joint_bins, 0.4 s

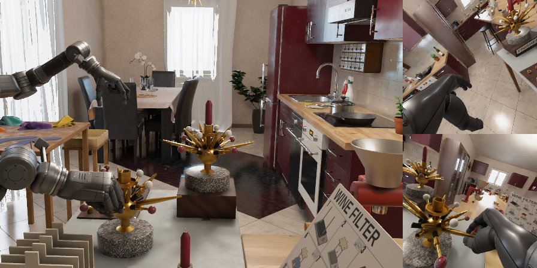R joints -2 36 28 120 52 -65 14, 445 -403 1043, 44 28 -86, 90 -21 39, 0, tips 15 36 124, 16 58 125, 7 44 64, -10 42 56, -22 41 52. L joints 76 68 -51 107 74 -79 25, 489 333 1184, 9 -2 -100, -98 18 -9, 78, tips 15 0 124, 24 -92 126, 7 -94 125, -10 -40 66, -22 -39 60. Torso joints 371. Base. Camera 397 -1275 1391, 26 94 -20, 96 -26 2

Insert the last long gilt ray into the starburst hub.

128 130 132 130 131 125 129 20 128 124 128 127 131 128 128 126 131 128 127 131 128 128 130 128 128 128 128 128 128 128 112 128 115 128 128 141 128 128 141 128 128 128 128 128 128 128 128 128 128 128
